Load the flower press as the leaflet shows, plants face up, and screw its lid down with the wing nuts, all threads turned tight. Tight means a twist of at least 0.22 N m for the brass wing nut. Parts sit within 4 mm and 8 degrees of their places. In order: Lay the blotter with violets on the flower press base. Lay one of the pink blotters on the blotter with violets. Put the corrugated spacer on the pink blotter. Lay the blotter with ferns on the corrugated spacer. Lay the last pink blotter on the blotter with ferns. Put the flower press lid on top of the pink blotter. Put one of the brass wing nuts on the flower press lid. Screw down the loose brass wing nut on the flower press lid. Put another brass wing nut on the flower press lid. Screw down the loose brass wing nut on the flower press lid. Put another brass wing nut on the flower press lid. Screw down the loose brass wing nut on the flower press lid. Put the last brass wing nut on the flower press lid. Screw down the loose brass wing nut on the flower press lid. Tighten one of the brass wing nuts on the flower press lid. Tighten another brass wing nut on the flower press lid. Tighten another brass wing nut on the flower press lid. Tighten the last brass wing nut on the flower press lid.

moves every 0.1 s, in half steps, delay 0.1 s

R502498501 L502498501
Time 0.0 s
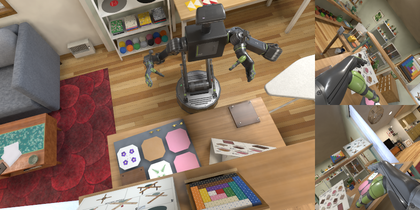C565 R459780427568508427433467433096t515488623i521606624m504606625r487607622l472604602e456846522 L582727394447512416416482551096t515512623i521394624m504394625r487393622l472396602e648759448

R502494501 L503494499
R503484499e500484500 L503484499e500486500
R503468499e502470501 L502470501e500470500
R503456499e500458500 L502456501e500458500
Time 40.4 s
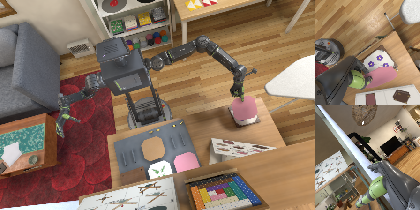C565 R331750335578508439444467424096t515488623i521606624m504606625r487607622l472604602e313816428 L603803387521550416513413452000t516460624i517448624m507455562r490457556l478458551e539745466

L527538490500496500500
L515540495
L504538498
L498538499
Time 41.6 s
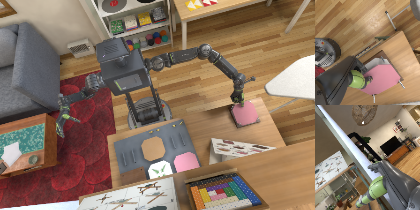C565 R331750335578508439444467424096t515488623i521606624m504606625r487607622l472604602e313816428 L608827387523550416514413452000t516460624i516447625m507455562r490457556l478458551e542753457

L497516501t502489496i501509497
L498506499t501496499i501503499
Lt500501500i500499500
L497494498t500503500i500497500
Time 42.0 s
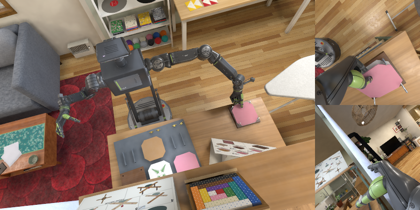C565 R332750335578508439444467424096t515488623i521606624m504606625r487607622l472604602e313816428 L608829387523550416514413452000t516460624i516446625m507455562r490457556l478458551e542754456

Lt500505500i499496500
Lt500508500i499493499m500501505r500500503l500502504
Li499494500m500502507r500501504l500501503
Lt499504500m500503506r500502507l501502506
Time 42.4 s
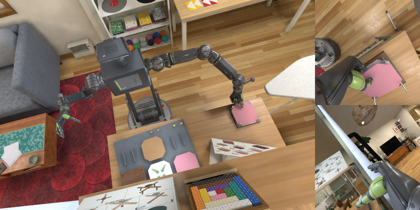C565 R331750335578508439444467424096t515488623i521606624m504606625r487607622l472604602e313816428 L607829387523550416514413452006t516468624i516439625m507456567r490458559l478460553e542754456

Lm500501505r500501504
Lm499499504r500499503l500500503
Lm499499504r500500502l500500502
L499496497l500500502
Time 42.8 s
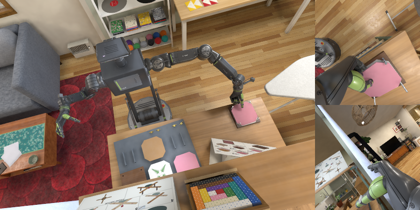C565 R332750335578508439444467424096t515488623i521606624m504606625r487607622l472604602e313816428 L607829387523550416514413452008t515469624i515437625m506456572r490458563l478460558e542754456

Lm500500502
Lr500501501
Lr500501501
Lr500501501
Lr500500501
L496498502
L494498510
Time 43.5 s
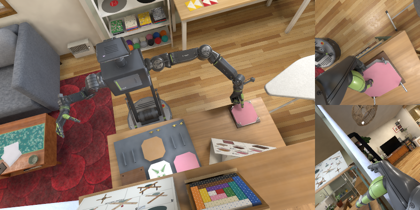C565 R332750335578508439444467424096t515488623i521606624m504606625r487607622l472604602e313816428 L607829387523550416514413452008t515469624i515437625m506456574r490460566l478461559e542754456

L492498518
L493498521
L494496519
L494498519
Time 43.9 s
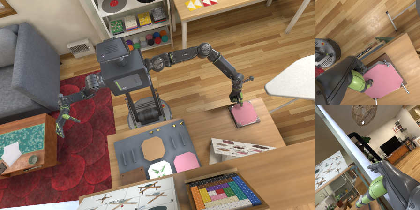C565 R331750335578508439444467424096t515488623i521606624m504606625r487607622l472604602e313816428 L606829391523550417514413452008t515469624i515437625m506456574r490460566l478461559e541751459

L493496521
L492490523
L493478521
L493460517
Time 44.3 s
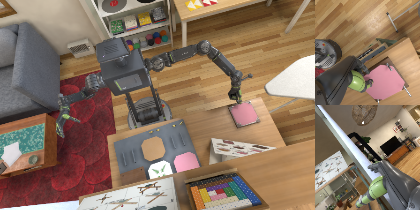C565 R332750335578508439444467424096t515488623i521606624m504606625r487607622l472604602e313816428 L605828395523550416514413452008t515469624i515437625m506456574r490460566l478461559e540748462

L487446506500502500500t500502500i500499500e491480527
L476436498500506500500e486476533
L453448485500510500500e488476530
L428472473503516499500
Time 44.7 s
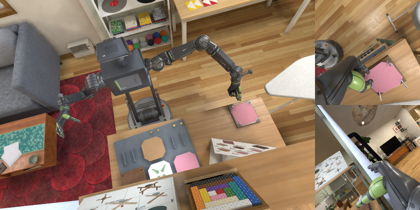C565 R332750335578508439444467424096t515488623i521606624m504606625r487607622l472604602e313815428 L602818397522550416513413452009t515470624i516436625m506456574r490460566l478461559e538743468

L413490459503522499500
L406498455502522501500
L404498454500522500500
L404500454500524500500
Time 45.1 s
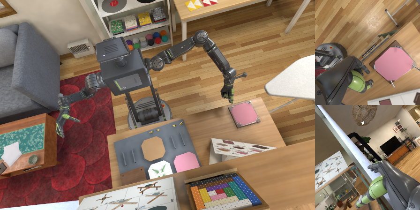C565 R331750335578508438444467424096t515488623i521606624m504606625r487607622l472604602e314815428 L585814390510551415506414449010t515471624i516436625m506456574r490460566l478461559e536739472

L404500454502524501500
L403500456502522501500
L404498454502522501500
L406498455500522500500
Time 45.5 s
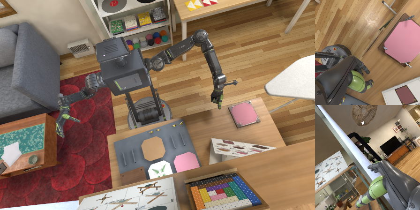C565 R331750335578508438444467424096t515488623i521606624m504606625r487607622l472604602e314815428 L563815380495552414497414448010t515471624i516436625m506456574r490460566l478461559e536737471

L406500455500522500500e510522483
L404500454502524501500
L405498452502524501500
L407500453501522498500
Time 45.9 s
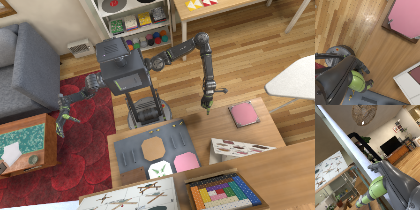C565 R331750335578508439444467424096t515488623i521606624m504606625r487607622l472604602e313815428 L542815371481552417488415449010t515471624i516436625m506456574r490460566l478461559e538741468

L406500455501522498500
L404500454502522501500
L404500454502522501500
L405500452500522500500
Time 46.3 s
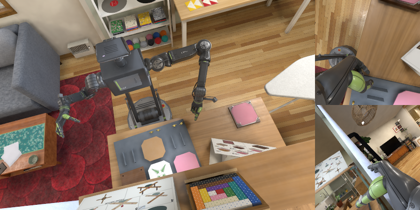C565 R331750335578508439444467424096t515488623i521606624m504606625r487607622l472604602e313815428 L521815361468553422480415451010t515471624i516436625m506456574r490460566l478461559e541750459

L405498452500522500500
L404498454500522500500
L404500454501522498500
L404500454501522498500e486550404
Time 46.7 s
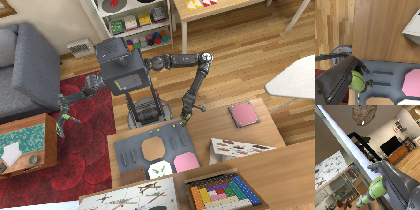C565 R331750335578508439444467424096t515488623i521606624m504606625r487607622l472604602e313815428 L497815351454553429471415455010t515471624i516436625m506456574r490460566l478461559e542766439

L408500456502522501500
L414498457500520500500
L424500463500518500500
L440500472500514500500
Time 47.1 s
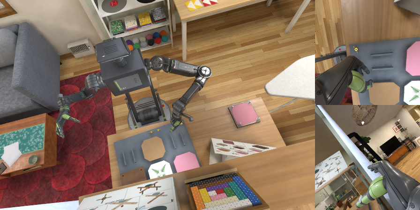C565 R331750334578508438444467424096t515488623i521606624m504606625r487607622l472604602e313815428 L479815342445554437464416459010t515471624i516436625m506456574r490460566l478461559e539773424

L458500481500510500500
L469498487500508500500
L482498492
L492498498500502500500
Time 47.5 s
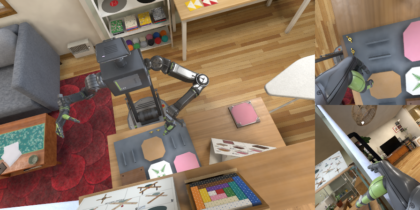C565 R331750334578508439444467424096t515488623i521606624m504606625r487607622l472604602e313815428 L469815337439555442461416462010t515471624i516436625m506456574r490460566l478461559e534777413

hold
hold
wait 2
L502500504
hold
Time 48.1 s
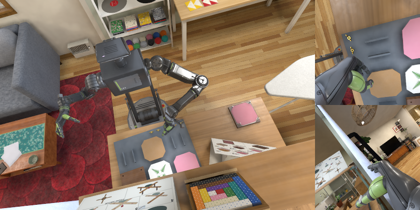C565 R331750334578508439444467424096t515488623i521606624m504606625r487607622l472604602e313815428 L468815337439555443460416463010t515471624i516436625m506456574r490460566l478461559e534777412

hold
hold
L493516496499500502500
L487536490495500504500
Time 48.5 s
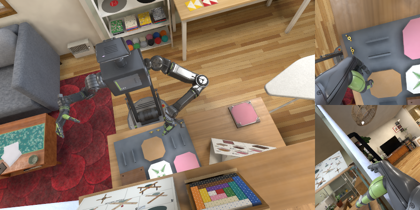C565 R331750334578508439444467424096t515488623i521606624m504606625r487607622l472604602e313815428 L468815337439555443460416463010t515471624i516436625m506456574r490460566l478461559e534777412

L484544488494500506500
L484544491495498504500
L488538493
L491532495499500502500
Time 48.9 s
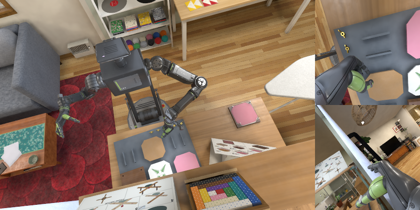C565 R331750334578508439444467424096t515488623i521606624m504606625r487607622l472604602e313815428 L464825335438551440463414465010t515471624i516436625m506456574r490460566l478461559e531783412

L492526493
L491520492
L486512488
L483504486
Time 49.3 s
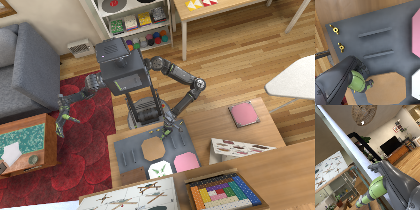C565 R331750334578508439444467424096t515488623i521606624m504606625r487607622l472604602e313815428 L462830333437550441464413465010t515471624i516436625m506456574r490460566l478461559e530785411

L482498483
L484498484
L484498484
L485498487
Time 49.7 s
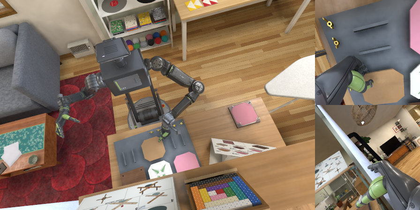C565 R331750334578508439444467424096t515488623i521606624m504606625r487607622l472604602e313815428 L459831330437550441464413465010t515471624i516436625m506456574r490460566l478461559e527787407

L491498492
hold
hold
Lt500496500i500504500
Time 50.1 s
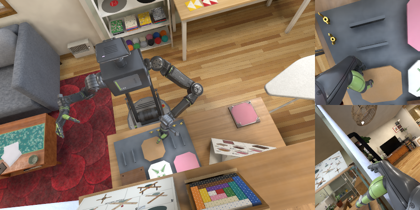C565 R331750334579508439444467424096t515488623i521606624m504606625r487607622l472604602e313815428 L456830328437550441464414465010t515471624i516436625m506456574r490460566l478461559e525787404

hold
Li500505500
Lt500497500i500505500
Li501505500
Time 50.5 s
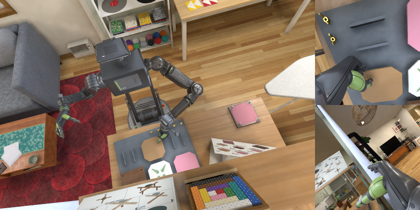C565 R331750334578508439444467424096t515488623i521606624m504606625r487607622l472604602e313815428 L456830328437550441464414465004t515467624i516440625m506456574r490460566l478461559e525787404

Lt500497500i501505500
Lt500497501i501505500
Lt500501500i500503500
Lt501495498i501506497m500500499r500500499
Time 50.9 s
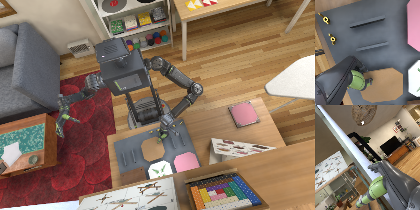C565 R331750334579508439444467424096t515488623i521606624m504606625r487607622l472604602e313815428 L456830328437550441464413465001t515466625i516445626m506456574r490460566l478461559e525787405

Lt501488496i502511495m500500497r500500497l501500498
Lt501483494i502513494
Lm500500497r500500497l501500497
Lm500500497r500500497
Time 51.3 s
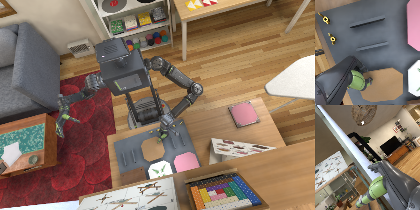C565 R331750334578508439444467424096t515488623i521606624m504606625r487607622l472604602e313815428 L456830328437550440464413465000t515465624i517448624m506456572r490460563l479461557e525787405

Lt502486495m500500497l500500498
Lm500500497r500500497l500500498
L502498501m500500497l500500498
L502488501m500500497r500500497l500499498
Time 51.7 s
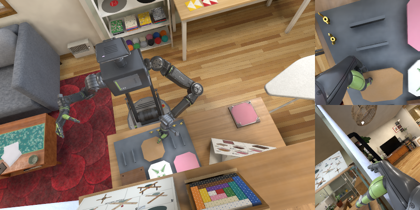C565 R331750334578508439444467424096t515488623i521606624m504606625r487607622l472604602e313815428 L456830328437550440464413465000t515464624i517448624m506456567r491460560l479461554e525787405

L502478501
L502470501m500500497r499499498l500499498
L502464501
L500452500
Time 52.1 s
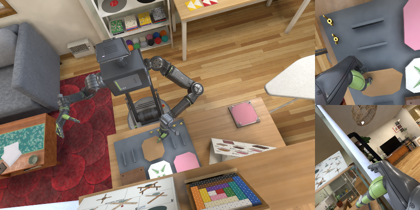C565 R331750334579508439444467424096t515488623i521606624m504606625r487607622l472604602e313815428 L456826328437550441464414465000t515464623i517448624m506456565r490459557l479459552e525786404

L500440500t502486495m500499498r500499499l500499499
L500424500
L503414502
L514412508500498500500i502510496r500498499
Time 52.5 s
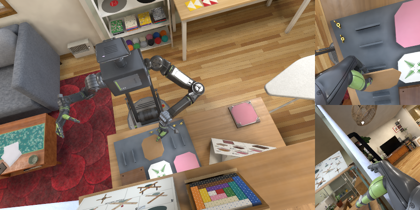C565 R331750334579508439444467424096t515488623i521606624m504606625r487607622l472604602e313815428 L457812327437550441464414465000t515464623i517449624m506455562r490459556l478458551e526781401

L529418514500494500500
L552434525500482500500
L574450536500472500500
L585464540497470501500
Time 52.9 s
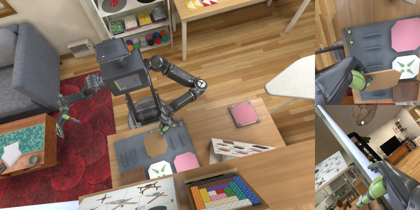C565 R331750334579508439444467424096t515488623i521606624m504606625r487607622l472604602e313815428 L465796331443551435467414462000t515464623i517449624m506455562r490457556l478458551e530773403

L589472542497470501500
L589474542500470500500
L587474541500470500500
L587476541500470500500
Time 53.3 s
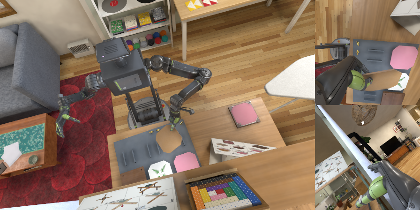C565 R331750335579508439444467424096t515488623i521606624m504606625r487607622l472604602e313815428 L485790339459550423476413456000t515464623i517449624m506455562r490457556l478458551e539768419

L590478540500470500500t503485495
L590482540500472500500
L590486540500472500500
L591490538500472500500
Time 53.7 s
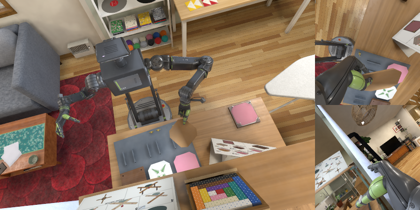C565 R331750335579508439444467424096t515488623i521606624m504606625r487607622l472604602e313815428 L505786348477550416487413452000t515464624i517449624m506455562r490457556l478458551e543760437

L591494538500472500500
L590498540500472500500
L590500540500472500500
L589504537501470498500
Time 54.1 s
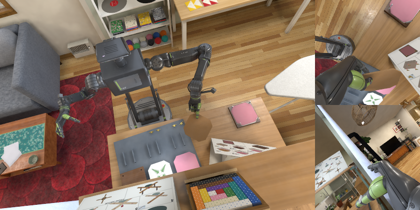C565 R331750335579508439444467424096t515488623i521606624m504606625r487607622l472604602e313815428 L526785356495550413497413450000t515463624i517449624m506455562r490457556l478458551e542751455

L589508537501466498500
L587510536500464500500e487480539
L589512537500464500500
L589512537500466500500
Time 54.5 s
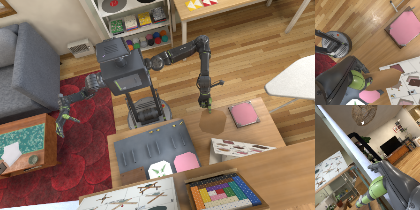C565 R331750335579508439444467424096t515488623i521606624m504606625r487607622l472604602e313815428 L546787365517550415510413451000t515463624i517449624m506455562r490457556l478458551e539744465

L587516536500468500500
L587516534500468500500
L588518535501468498500
L587520534501470498500
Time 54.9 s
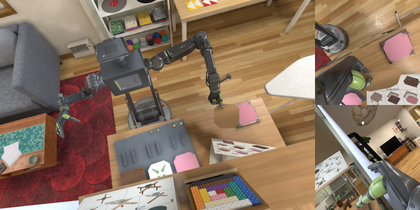C565 R331750335579508439444467424096t515488623i521606624m504606625r487607622l472604602e313815428 L567791373537550422521413455000t515463624i517449624m506455562r490457556l478458551e537741470

L582520533500472500500
L571518529500474500500
L559514522500478500500t503485494i501509496
L544510516501484498500
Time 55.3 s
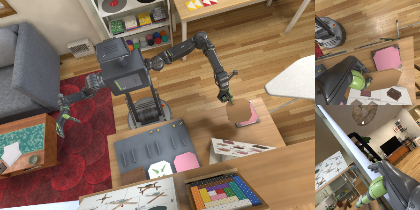C565 R331750335579508439444467424096t515488623i521606624m504606625r487607622l472604602e313815428 L584796380552550431530414460000t515463624i517449624m506455562r490457556l478458551e537741470

L529506510501490498500
L513502505500494500500
hold
hold
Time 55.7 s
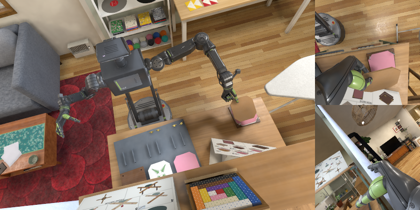C565 R332750335578508439444467424096t515488623i521606624m504606625r487607622l472604602e313815428 L590797383556550435533414462000t516463623i517448624m506455562r490457556l478458551e537741469

hold
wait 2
L496496495
L497496494
hold
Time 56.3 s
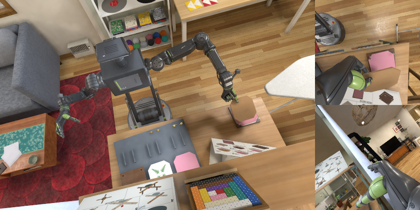C565 R331750335578508439444467424096t515488623i521606624m504606625r487607622l472604602e313815428 L590797382556550434533414462000t516463623i517448624m506455562r490457556l478458551e537741468

hold
hold
L514512504500502500500
L532524505
L543532506500504500500
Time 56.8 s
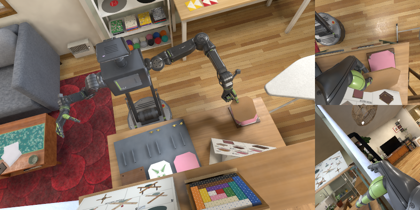C565 R331750335578508439444467424096t515488623i521606624m504606625r487607622l472604602e313815428 L591798383556550434533414462000t516463623i517448624m506455562r490457556l478458551e538742468

L543536506
L532540505
L519540504
L506538501
